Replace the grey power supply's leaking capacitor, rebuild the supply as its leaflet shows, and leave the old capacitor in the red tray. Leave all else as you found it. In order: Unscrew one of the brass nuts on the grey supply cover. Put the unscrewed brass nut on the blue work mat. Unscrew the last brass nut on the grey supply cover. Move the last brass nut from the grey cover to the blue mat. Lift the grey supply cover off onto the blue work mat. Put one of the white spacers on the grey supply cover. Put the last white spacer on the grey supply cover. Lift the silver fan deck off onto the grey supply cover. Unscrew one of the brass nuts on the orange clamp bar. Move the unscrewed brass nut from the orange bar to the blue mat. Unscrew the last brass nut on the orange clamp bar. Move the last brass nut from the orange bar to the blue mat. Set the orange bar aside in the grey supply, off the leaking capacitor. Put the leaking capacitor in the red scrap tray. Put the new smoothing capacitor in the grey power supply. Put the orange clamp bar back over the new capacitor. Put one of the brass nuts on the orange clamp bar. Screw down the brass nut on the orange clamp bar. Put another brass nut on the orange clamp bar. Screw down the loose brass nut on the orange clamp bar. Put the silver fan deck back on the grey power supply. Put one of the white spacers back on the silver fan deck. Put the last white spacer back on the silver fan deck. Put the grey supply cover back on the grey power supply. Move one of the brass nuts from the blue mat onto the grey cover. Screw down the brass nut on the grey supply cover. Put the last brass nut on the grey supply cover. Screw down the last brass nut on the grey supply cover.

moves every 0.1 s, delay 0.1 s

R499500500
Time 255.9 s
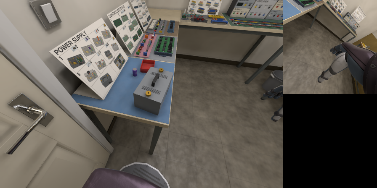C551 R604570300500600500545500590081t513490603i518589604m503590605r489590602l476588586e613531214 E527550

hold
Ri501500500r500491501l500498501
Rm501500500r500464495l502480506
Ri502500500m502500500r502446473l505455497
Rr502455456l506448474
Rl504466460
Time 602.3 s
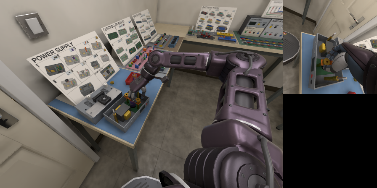C546 R496595338501600500415501447025t513520605i520558606m505558605r492534555l482533550e573543321 E469546

R499504498500453501500e463495517
R499505498500459500500e461476512
R500503499501472500500e471472506
hold
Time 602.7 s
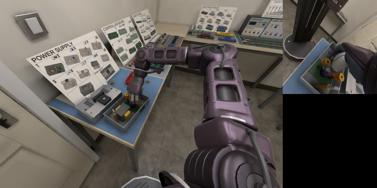C546 R495597338500600499466499406025t513520605i520558606m505558605r492534555l482533550e555537328 E469546

hold
hold
hold
Rt499506500i500494500m500496501
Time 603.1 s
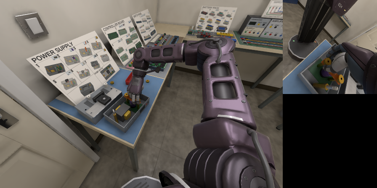C546 R496597338500600500468500405025t513520605i520558606m505558605r492534555l482533550e554536328 E469546

R499500498500501500500
Ri499494500m500495500
R500500499500502500500t500500499i499499499m500494499
Rt501505499i499497499m500498499
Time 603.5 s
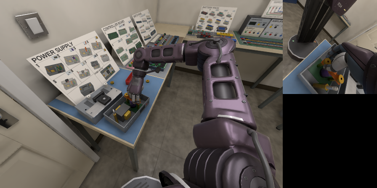C546 R496597338500600500467500406019t512522605i520554606m505554606r492534555l482533550e554536328 E469546

R499500499500503499500t501511497i499494498m500496498r500500499l500500499
R499499499500513499500t502516496i499491498m499494497r500500497l500500498
R499499499500526500500t502517495m499493497l501500498
R500499499501541500500l501500498
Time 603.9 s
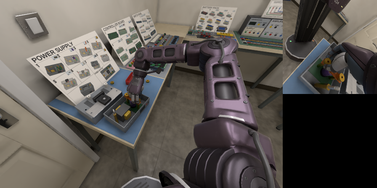C546 R496597338501600500456500410018t512523605i520553606m505554605r492534554l482533549e556536328 E469546

R500500499501553500500r500500498l501501498e545511481
R500499499500559500500i498491497r500500498
R500499499500559501500e541513477
R499500499500556501500r500500498l500500498
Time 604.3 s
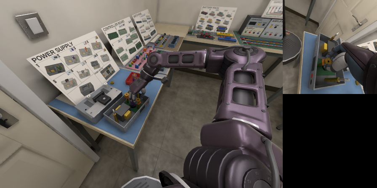C546 R496597338501600500405501470017t513524604i520553606m505554605r492534551l483534546e575540319 E469546

R499500500500552500500
R499499500500549500500
R499499500500547500500t501515495m500492497r500501498l500500498
R500499500500548500500
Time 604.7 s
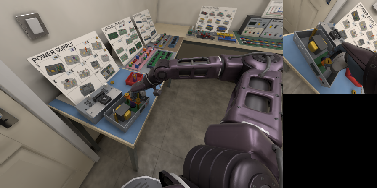C546 R496597338501600500404501529017t513524604i520553606m505554605r492534550l482533545e580541316 E469546

R500500500500551500500
R500499500500555500500
R500499500501559500500t501514496r500501499l500501500
R499500499500560500500e448472524
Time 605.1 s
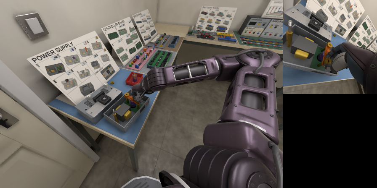C546 R496597338500600499446501584017t512525604i520554606m505555605r492535548l482534543e577539318 E469546

R498500499500560500500e429446518
R499499499500561499500e419433507
R501499499501562499500e417440496
R501499499501560499500e425454488
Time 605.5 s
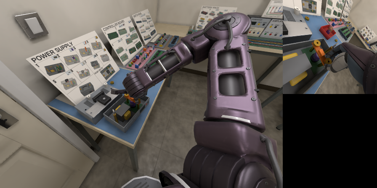C546 R495597338500600499524501597017t512525604i520553606m505555605r492536548l482534543e552522325 E469546

R501499499500543499500e449472488
R501499498500521500500
R501499498
Rt501513496i499492497m500493497l500501499
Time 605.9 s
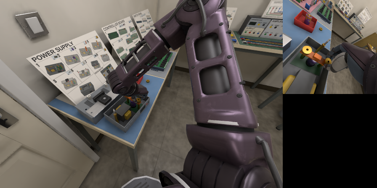C546 R496597338500600500567500574017t512524605i520553606m505554605r492536548l482534543e531509321 E469546

Rt500515495
R500499498500500500500
Ri498492498
Rt501515496
hold
R500499499500499500500t501511497i499494498m500495498
R500499498500497500500t500503499i500498499m500498499
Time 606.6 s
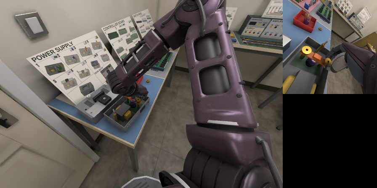C546 R496597338500600500568500574017t512524605i521553606m505554605r492536547l482535542e531509321 E469546

R500498498500489500500t500499500i500501500m500501500
R500495499499469500500t500497500i500504500m500503500
R499492499499449500500t500497500m500504500e548503498
R500493498500439500500m500503500e568516499
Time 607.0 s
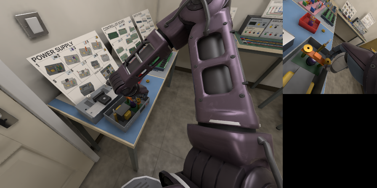C546 R496596338500600500553500585021t512522605i521554606m505556605r492536547l482535542e535509320 E469546

R499497498500437501500t500499500i500503500m500501500r500500501l500499502e580536498
R499500498500438501500i499502500r500497503e583554494
R499500499501440501500i499501500r500498505l501498505e576560488
R500499500501445501500r500499503l500499503e557548484
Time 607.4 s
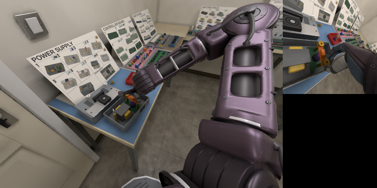C546 R495595338501600499463501593026t512520605i521558606m505558605r492534549l482534544e570526319 E469546

R500499500501450501500r500500502
R499499500500453501500r500500502l500500501e522527490
R499499500500453500500r500499502l500500501e513526496
R500500501500453500500r500500502e506525501
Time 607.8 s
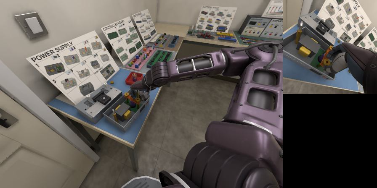C546 R495595338500600500416501555026t512520605i520558606m505558605r492534552l482533547e579535315 E469546

R500500501501452501500r500500502l501499503e496518506
R499500500500449501500
R498500499500444500500l500500501
R498500498500439500500l500500501
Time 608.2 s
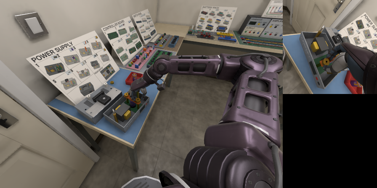C546 R495595339501600500401501484026t512520605i520558605m505558605r492533555l482532550e576542319 E469546

R499502498500439501500
R499503498500446501500
R499504498500454501500e464494516
R499505498500459500500e462474511
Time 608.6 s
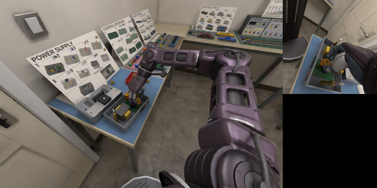C546 R495596338500600500441500420026t512520605i520558605m505558605r492533555l482532550e561543327 E469546

R499503499501473500500e471472506
hold
hold
hold
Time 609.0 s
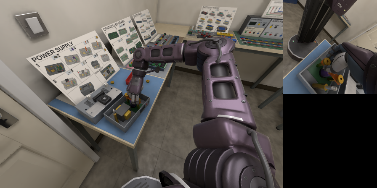C546 R495597338500600500468500405026t512520605i520558605m505558605r492533555l482532550e554536328 E469546

hold
R499499499t501506500i500494500m500495500
hold
R500499499500501500500i500494500m500495500
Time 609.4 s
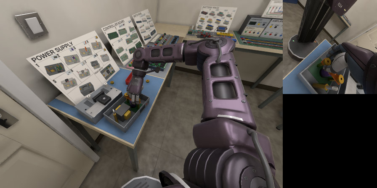C546 R495597338500600500468500405024t512521605i520557606m505557605r492533555l482532550e554536328 E469546

R500500499500502500500t500500499i500498500m500495500
Rt500505499i499496499m500498499l500500499
R500500499500504500500t501511497i499494498m500496498r500501499l500500498
R500500499500513500500t502515496i499493497m500495497r500500497l501500498
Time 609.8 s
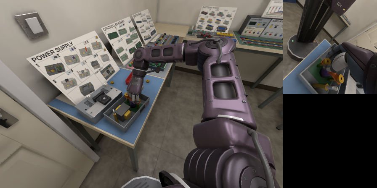C546 R495597338500600500466500406019t512522605i520554606m505553606r492533555l482533550e555536328 E469546

R500500499500526500500t501512497i499494498m500496498l501500498
R500499499500541499500t502511497r500500498l501500498
R500499499500553499500r500500498e543511482
R500499499500559500500t503512497m500495498r500500498l500500498
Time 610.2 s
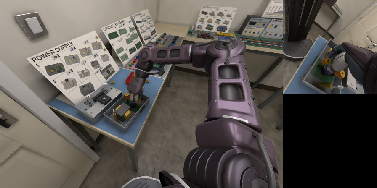C546 R496597338501600500431501427017t511524604i520553605m505554605r492534552l483533547e566538324 E469546

R500499499500560501500t503513497i498493498m500494498r500500498l500500498e543513476
R499499499500556500500t503514496i498492497m500493497r500500498
R499499498500552500500r500500498l500501498
R499500498500549500500i499491497r499500498e515507489
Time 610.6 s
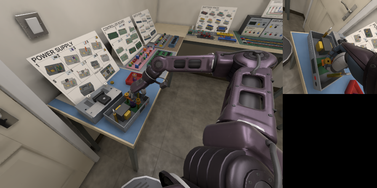C546 R495597338501600500400501497017t512525604i520554605m506554605r492534550l483533545e579541316 E469546

R499500498500548500500t504514496r499501498
R499499499500549500500e501506501
R499499499500553500500
R499499499501556500500i498492498r500501499l500501499
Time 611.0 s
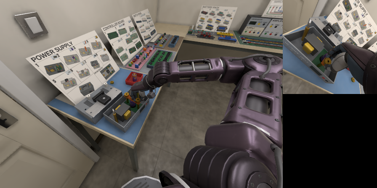C546 R495597338500600499419501559016t511525604i521553605m506554605r491534548l482534544e579543316 E469546

R499499499501556500500e465488522
R498500498500555500500e452471523
R497500498499555499500e434443518
R499499499500558498500e419428508
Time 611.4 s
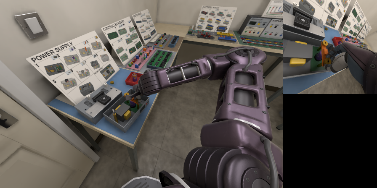C546 R495597338498600499481501598016t511525604i520553605m506555605r492535547l482535543e561531324 E469546

R500499500501560497500e416435498
R500499499501561498500t506513496m499491497r500501499e420449489
R500498499500548498500e442467488
R500498499500526499500
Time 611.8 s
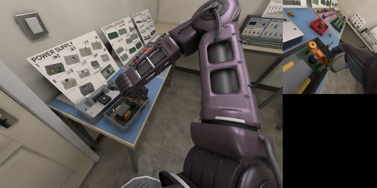C546 R495597338499600500556500583016t512525604i520553605m505555605r492535547l482535543e533511322 E469546

hold
hold
Rt501514496m500494498
R499499499500499499500t501510497i499494498m500496498
